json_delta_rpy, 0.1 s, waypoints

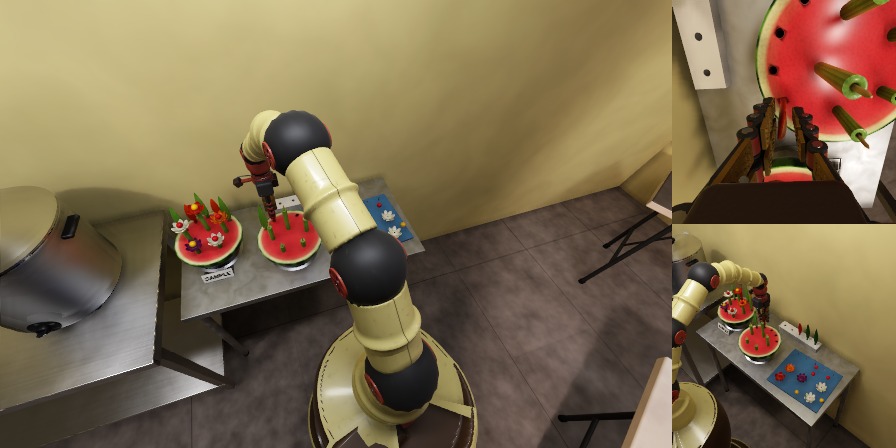R 717 -60 171, 1 1 -100, -94 33 0, 20. Camera 40 146 982, 47 -36 -80, -60 -80 0

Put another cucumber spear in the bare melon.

{"arm": {"position": {"x": 0.0, "y": 0.1, "z": 0.6}, "rotation": {"roll": 0.1, "pitch": 0.0, "yaw": -0.3}, "grip": 0.18}}
